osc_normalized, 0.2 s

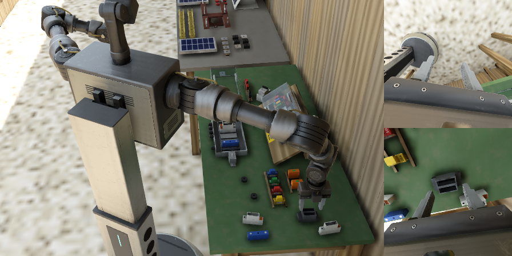R 186 -672 75, 0 0 -100, 47 -89 0, 63. L 395 350 226, 0 0 -100, 99 -13 0, 59. Base. Camera -870 -778 1329, 66 38 -65, 46 -89 -5

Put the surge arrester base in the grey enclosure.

[0.006, 0.013, -0.144, 0.000, 0.000, 0.000, -0.14, 0.000, 0.000, 0.000, 0.000, 0.000, 0.000, -0.07, 0.000, 0.000, 0.000]
